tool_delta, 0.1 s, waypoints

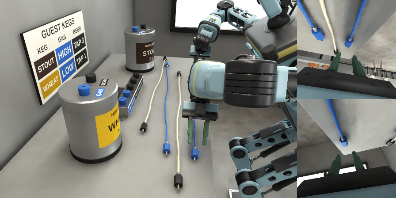R 304 478 1273, 13 71 69, -98 -1 19, 35. L 157 479 544, -13 71 -70, 98 -1 -19, 35. Base. Camera 546, 0 51 86, 100 -1 0

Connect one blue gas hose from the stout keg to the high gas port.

R518500518500501500500 L514500514500500500500 B500500500
